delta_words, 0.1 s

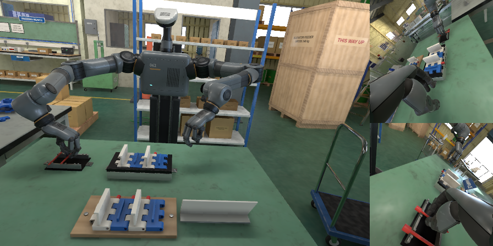R -409 420 680, 0 100 0, 100 0 5, 1, tips 17 37 123, 24 55 125, 6 54 124, -13 40 62. L 63 358 736, 0 100 0, 79 -1 61, 29, tips 17 -24 123, 26 -70 125, 6 -69 125, -13 -40 66. Base. Camera 458, 3 36 93, 100 -8 0

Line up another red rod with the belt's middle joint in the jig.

R up 17 close 1t501509497i500494498m500496498r500500498 L right 0 open 1t500500501i501499500m500500500r500500499 B500500500
